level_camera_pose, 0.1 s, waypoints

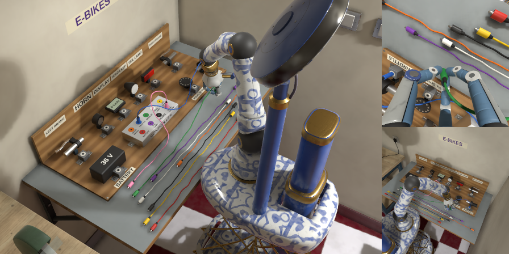R 97 1316 1487, 16 96 22, -57 27 -77, 8, tips 0 -16 146, 8 4 145, -9 6 145. Base. Camera 1387, -1 72 69, 100 1 0
R524829622516596522443527423008t500500500i500500500m500500500 B500500500

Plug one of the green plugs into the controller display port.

R518818618516596522443527422001t500516492i485490489m515488489
